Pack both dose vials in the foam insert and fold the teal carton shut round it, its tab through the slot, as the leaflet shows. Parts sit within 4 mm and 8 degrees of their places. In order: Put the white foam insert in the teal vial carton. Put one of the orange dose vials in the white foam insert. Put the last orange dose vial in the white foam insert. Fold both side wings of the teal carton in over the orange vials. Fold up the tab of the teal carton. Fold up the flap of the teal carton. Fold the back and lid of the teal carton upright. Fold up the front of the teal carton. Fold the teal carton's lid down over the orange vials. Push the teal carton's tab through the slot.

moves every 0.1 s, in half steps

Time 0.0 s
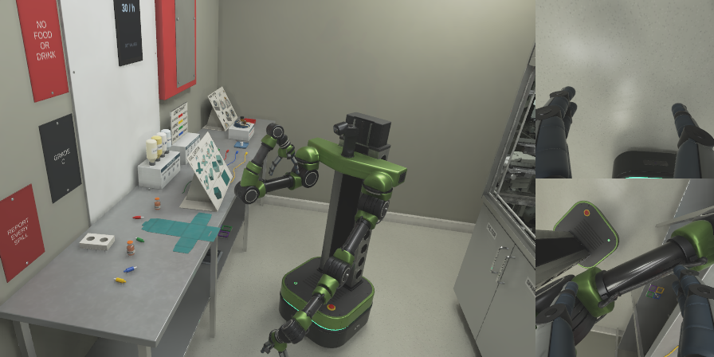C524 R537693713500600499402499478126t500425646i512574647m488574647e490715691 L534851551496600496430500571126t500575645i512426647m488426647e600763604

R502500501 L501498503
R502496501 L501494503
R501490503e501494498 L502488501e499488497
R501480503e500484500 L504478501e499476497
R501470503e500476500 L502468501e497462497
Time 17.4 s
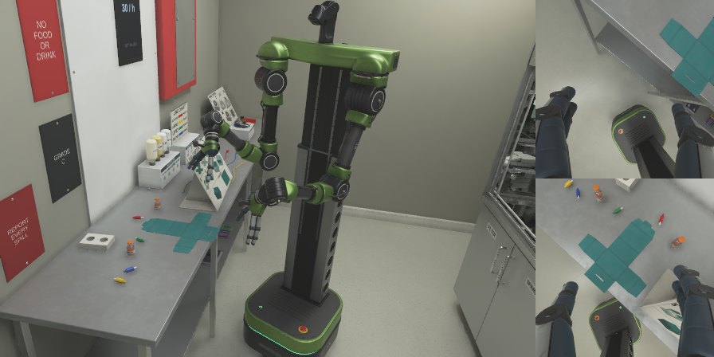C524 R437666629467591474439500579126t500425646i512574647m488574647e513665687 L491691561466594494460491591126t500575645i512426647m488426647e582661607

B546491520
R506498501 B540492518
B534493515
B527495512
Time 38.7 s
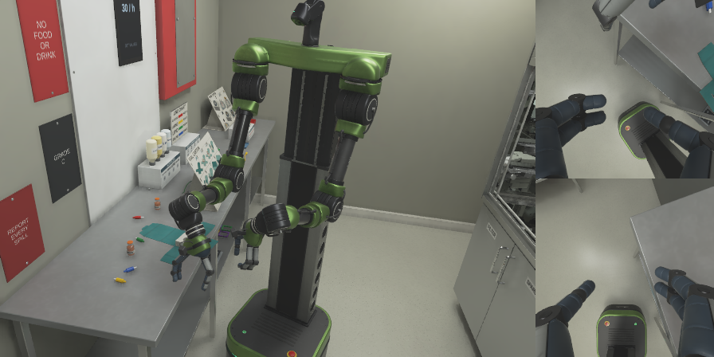C524 R454698492487594469408501540082t500450645i512549647m488549647e473654597 L491688509466594494459491591045t500532629i512470631m488470631e567660563

R505496476
hold
R500498500
hold
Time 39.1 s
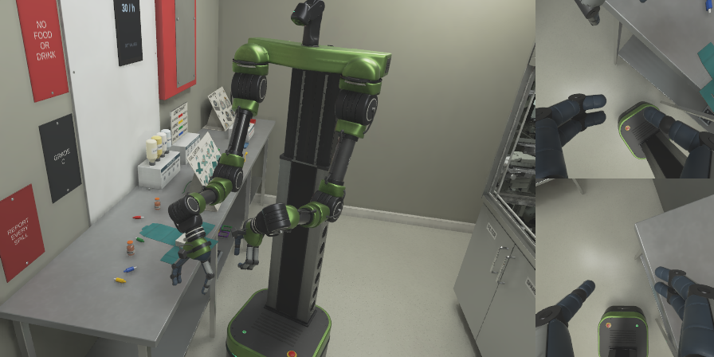C524 R455697487487594468408501540082t500450645i512549647m488549647e473652594 L491688509466594494459491591045t500532629i512470631m488470631e568660564

hold
hold
hold
R499498504
R498500506
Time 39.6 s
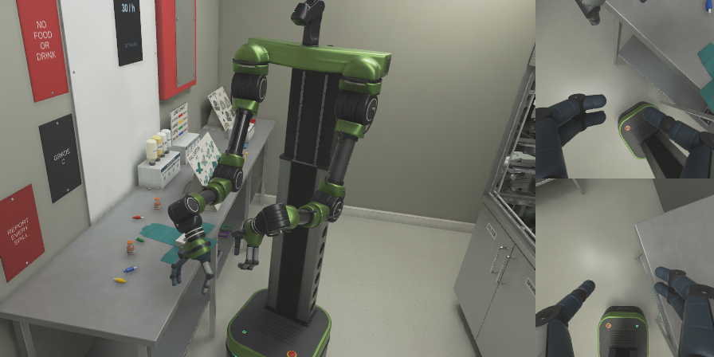C524 R455697487487594468408501540082t500450645i512549647m488549647e473652594 L491688509466594494459491591045t500532629i512470631m488470631e567660563

hold
hold
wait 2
B501501495
B502504485
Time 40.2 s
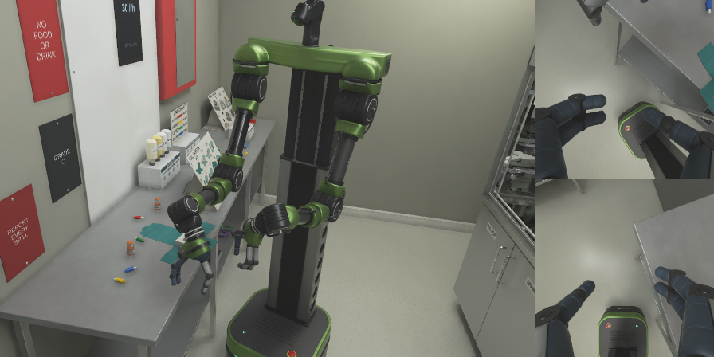C524 R454698488487594468408501540082t500450645i512549647m488549647e473652595 L490688509466594494459491591045t500532629i512470631m488470631e567660563

B504507474
B506510463
B508512454
B510514445
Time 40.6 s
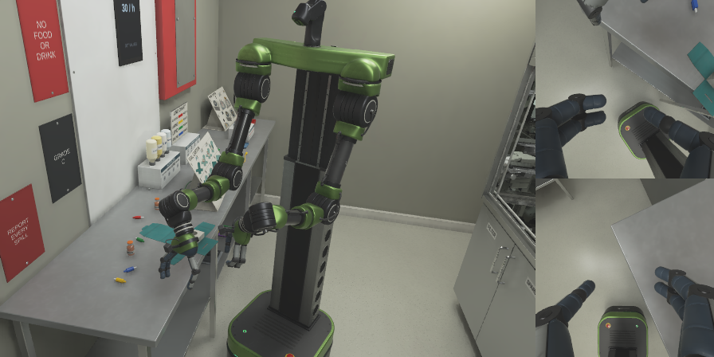C524 R441698495484594470413501550082t500450645i512549647m488549647e472652598 L480688512465594498469491595045t500532629i512470631m488470631e562660557

B511516437
B512518431
B513519426
B514519423
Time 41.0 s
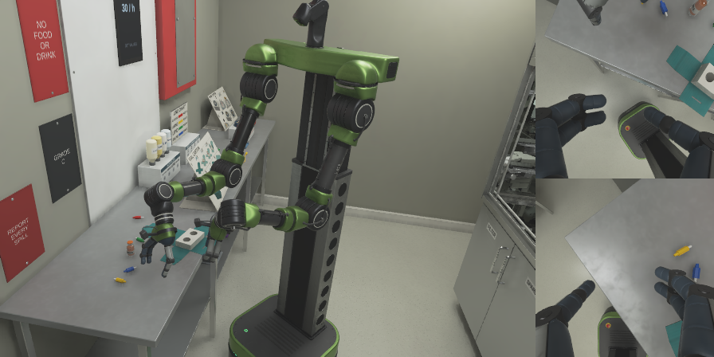C524 R419698511478594474425501567082t500450645i512549647m488549647e470652606 L460688519465594505489491599045t500532629i512470631m488470631e550660547

B514519422
B514520423
B513519425
B512518429
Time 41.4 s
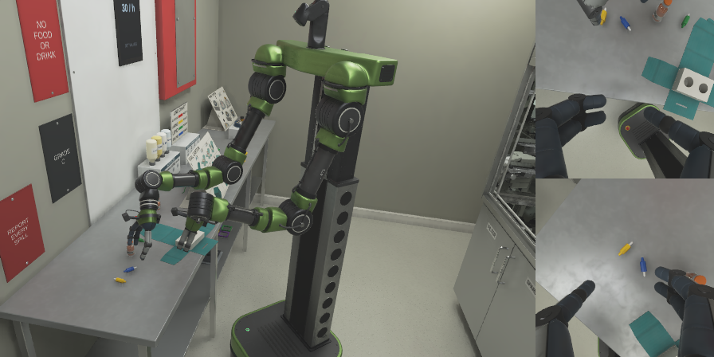C524 R399698534473594480443501582082t500450645i512549647m488549647e471652615 L441689533468594513513491599045t500532629i512470631m488470631e535660539

B511516435
B510515442
B509513450
L502498502 B507511459
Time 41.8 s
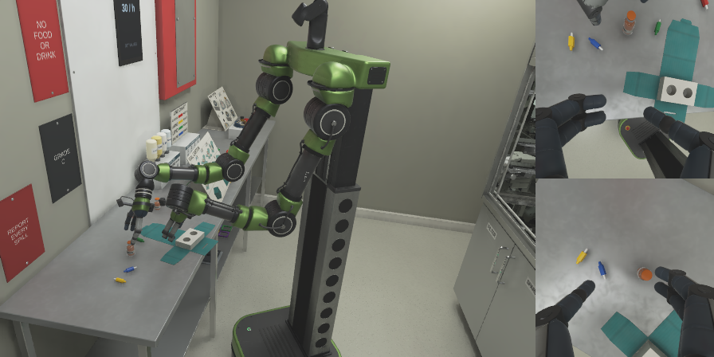C524 R388698553470594485457501590082t500450645i512549647m488549647e473652622 L430688545470594518529491595045t500532629i512470631m488470631e522660535

B505508469
B503505480
hold
hold
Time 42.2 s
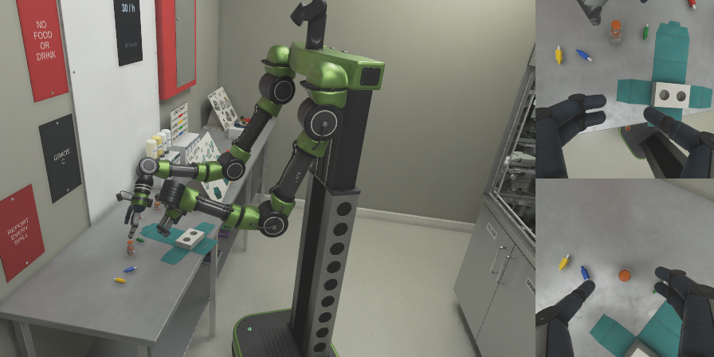C524 R384698563468594487465501594082t500450645i512549647m488549647e474652624 L425688552472594520537491593045t500532629i512470631m488470631e517660534

hold
hold
hold
R500508498t500504500i500497500m500497500
